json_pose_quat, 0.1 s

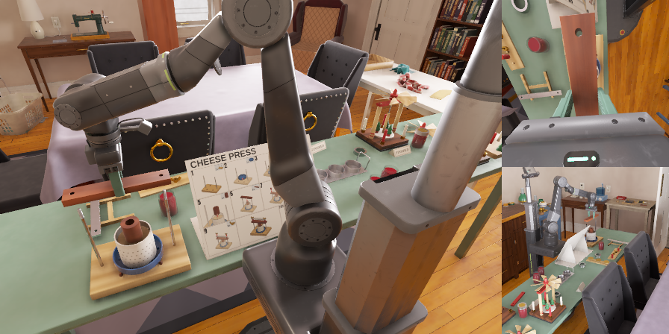R 310 388 285, 0 0 -100, -100 5 0, 44. Base. Camera -339 343 731, 75 -35 -56, -42 -91 1
{"arm": {"position": [0.310, 0.388, 0.285], "rotation": [0.000, -0.691, 0.723, 0.003], "gripper": 0.044}, "base": [0.000, 0.000, 0.000]}

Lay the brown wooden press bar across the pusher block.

{"arm": {"position": [0.310, 0.388, 0.273], "gripper": 0.034}}
